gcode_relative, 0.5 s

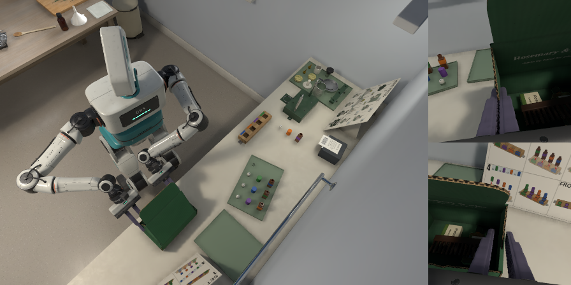R 545 -268 137, 76 11 -64, 14 -99 0, 22. L 524 -56 109, 89 13 -43, 14 -99 0, 2. Base. Camera 932 -302 1487, -34 36 -87, 63 77 7

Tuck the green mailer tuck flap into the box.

T1 G91 G1 X-23.5 Y-27.3 Z71.0 A-5.6 B2.2 C12.5 S62.0
T2 G91 G1 X0.0 Y0.0 Z0.0 A0.0 B0.0 C0.0 S0.0
